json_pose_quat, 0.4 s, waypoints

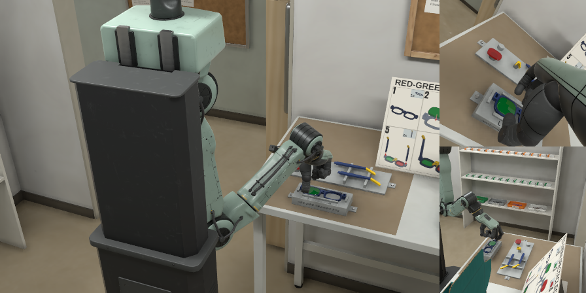R 478 -198 65, -1 -2 -100, 100 -5 -1, 27, tips 22 27 129, 21 92 135, 8 53 89, -13 48 80. Base. Camera -936 -525 1078, 78 35 -52, 38 -92 -4
{"arm": {"position": [0.478, -0.198, 0.065], "rotation": [0.005, 0.726, 0.688, -0.009], "gripper": 0.027, "thumb": [0.022, 0.027, 0.129], "index": [0.021, 0.092, 0.135], "middle": [0.008, 0.053, 0.089], "ring": [-0.013, 0.048, 0.080]}, "base": [0.000, 0.000, 0.000]}

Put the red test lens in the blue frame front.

{"arm": {"position": [0.604, -0.126, 0.053], "rotation": [0.001, 0.689, 0.724, -0.004], "gripper": 0.024, "thumb": [0.023, 0.027, 0.129], "index": [0.022, 0.086, 0.130]}}
